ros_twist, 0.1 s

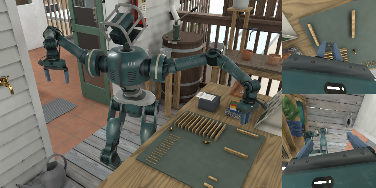R 351 -300 326, 0 0 -100, 0 -100 0, 110. L 227 722 140, 1 0 -100, 68 -74 1, 22. Base. Camera 1446 532 920, -84 -26 -47, -29 96 -3

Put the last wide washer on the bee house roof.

right_twist: {linear: {x: 0.000, y: 0.000, z: 0.000}, angular: {x: 0.00, y: 0.00, z: 0.00}}
right_gripper: {position: 0.110}
left_twist: {linear: {x: -0.219, y: 0.067, z: 0.046}, angular: {x: -0.02, y: 0.02, z: 0.04}}
left_gripper: {position: 0.019}
cmd_vel: {linear: {x: 0.000, y: 0.000}, angular: {z: 0.00}}
